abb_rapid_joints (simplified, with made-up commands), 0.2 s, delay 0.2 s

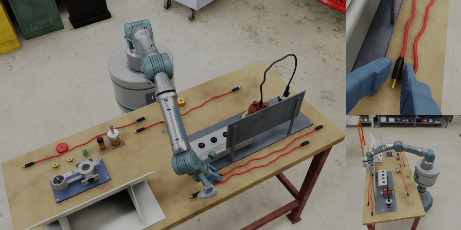R joints 18 70 49 35 72 66, 753 -89 20, 5 55 -83, 99 -13 -3, 21. Torso joints 195. Base. Camera 1316 -593 1212, -59 34 -73, 55 83 -6
MoveAbsJ [17.7,70.4,49.2,34.8,72.0,66.0], v10, fine, tool0;
g_MoveTo 21.1;
Set_torso [195.0];
Set_base [0.0,0.0,0.0];

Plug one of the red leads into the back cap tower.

MoveAbsJ [17.7,70.7,48.6,35.3,71.3,65.4], v20, fine, tool0;
Set_base [0.1,0.0,0.0];
